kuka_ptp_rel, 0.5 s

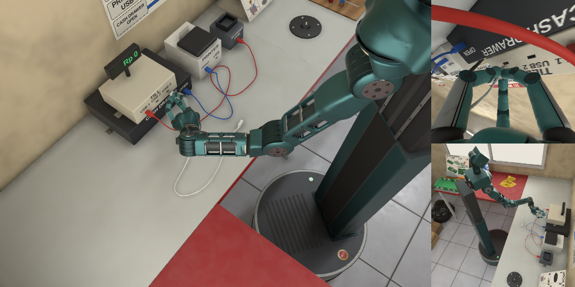R joints 17 24 63 -56 -84 51, 502 -359 911, 21 -98 -2, 51 9 86, 3, tips 0 -12 152, 4 2 150, -11 6 152. Torso joints 689. Base. Camera 514 425 1918, -9 -49 -87, -97 24 -3

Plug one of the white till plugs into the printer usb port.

PTP_REL {A1 0.43, A2 0.97, A3 -1.57, A4 -0.01, A5 0.54, A6 0.04}
GRIP(0.0)
